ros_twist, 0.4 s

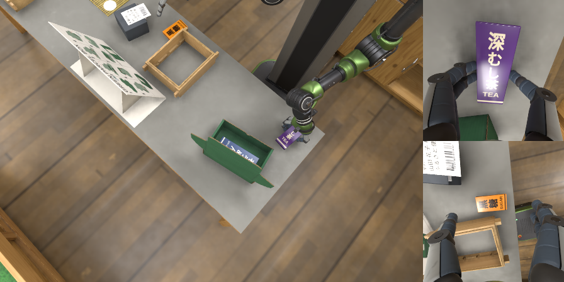R 319 -556 155, -3 -14 -99, -98 19 0, 126, tips 0 -75 146, 12 73 147, -12 73 146. L 420 182 16, 0 -1 -100, 21 98 -1, 52, tips 0 35 145, 12 -35 146, -12 -35 146. Base. Camera 968 90 1167, -25 -14 -96, -61 79 5

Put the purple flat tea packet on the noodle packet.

right_twist: {linear: {x: 0.007, y: 0.005, z: -0.032}, angular: {x: 0.00, y: 0.00, z: 0.00}}
right_gripper: {position: 0.126}
right_thumb: {thumb_x: 0.000, thumb_y: 0.000, thumb_z: 0.000}
right_index: {index_x: 0.000, index_y: 0.000, index_z: 0.000}
right_middle: {middle_x: 0.000, middle_y: 0.000, middle_z: 0.000}
left_twist: {linear: {x: 0.001, y: -0.002, z: 0.026}, angular: {x: 0.00, y: 0.00, z: 0.00}}
left_gripper: {position: 0.038}
left_thumb: {thumb_x: 0.000, thumb_y: 0.000, thumb_z: 0.000}
left_index: {index_x: 0.000, index_y: 0.000, index_z: 0.000}
left_middle: {middle_x: 0.000, middle_y: 0.000, middle_z: 0.000}
cmd_vel: {linear: {x: 0.000, y: 0.000}, angular: {z: 0.000}}
